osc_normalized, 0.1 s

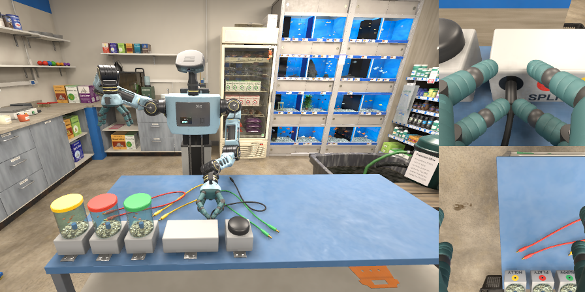R 328 -346 1167, 1 0 -100, 0 100 0, 112, tips 19 -66 131, 19 66 131, -19 66 131, -19 -66 131. L 687 97 921, 94 -1 -34, -1 -100 -1, 23, tips 19 20 131, 19 -19 131, -19 -9 126, -19 8 125. Base. Camera 1287 94 1411, -93 5 -35, 5 100 1

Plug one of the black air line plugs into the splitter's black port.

[0.007, 0.001, -0.003, 0.000, 0.000, 0.000, -1.00, 0.000, 0.000, 0.000, 0.000, 0.000, 0.000, 0.000, 0.000, 0.000, 0.000, 0.000, 0.000, -0.038, 0.003, -0.003, 0.000, 0.000, 0.000, 0.58, 0.000, 0.000, 0.000, 0.000, 0.000, 0.000, 0.000, 0.000, 0.000, 0.000, 0.000, 0.000, 0.000, 0.000, 0.000]
